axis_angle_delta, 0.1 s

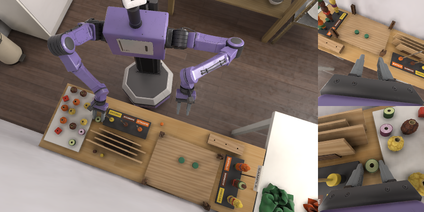R 528 -204 19, 65 -15 -74, -21 -98 0, 46. L 473 301 249, 67 0 -74, 0 -100 0, 39. Base. Camera 701 207 1303, -23 -3 -97, -12 99 0

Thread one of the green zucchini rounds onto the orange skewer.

right position: 0.4 -0.2 0.1
left position: 0.0 0.0 0.0
base: 0.0 0.0 0.0
